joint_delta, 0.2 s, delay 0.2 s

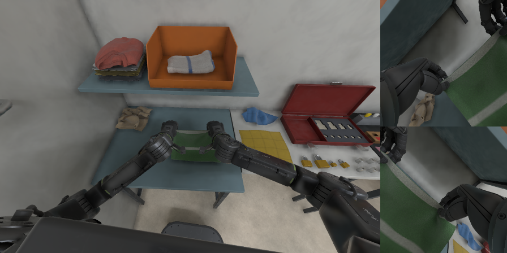R joints 44 33 -75 112 -9 -64 73, 533 -33 939, 44 10 -89, 87 20 45, 2, tips 14 36 102, 18 50 105, 4 51 105, -11 45 102, -23 46 92. L joints 12 30 -39 120 -16 -64 52, 516 128 937, 45 0 -89, -89 2 -45, 2, tips 13 -36 102, 18 -50 105, 3 -51 105, -11 -45 102, -23 -47 92. Torso joints 790. Base. Head 7 50. Camera 130 10 1456, 63 8 -77, 12 -99 0

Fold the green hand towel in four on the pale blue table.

R497503501517488487503498t501511495i499490496m500494498r500499500l500500500 L493502502516489494503498t501489495i499509497m500504498r500499500l500500500 B500500500 E500500
